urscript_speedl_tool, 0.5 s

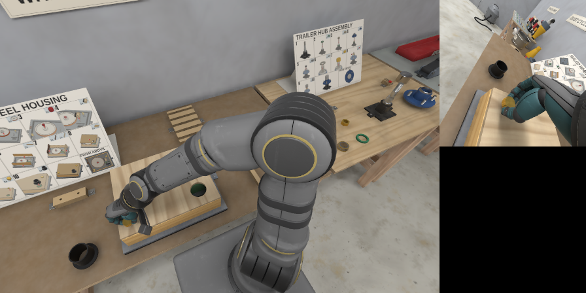R -251 581 209, 0 100 0, -100 0 0, 17, tips 13 25 104, 17 55 105, 3 53 104. Base. Camera 1484, 0 78 63, 100 0 0

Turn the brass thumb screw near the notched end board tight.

speedl(in_tool([0.001, -0.001, -0.001, 0.00, 0.00, -0.61]), a=5)
rq_move(187)
set_thumb([-0.011, -0.056, 0.021])
set_index([0.001, 0.038, 0.013])
set_middle([-0.003, 0.016, 0.005])
set_base([0.000, 0.000, 0.000])
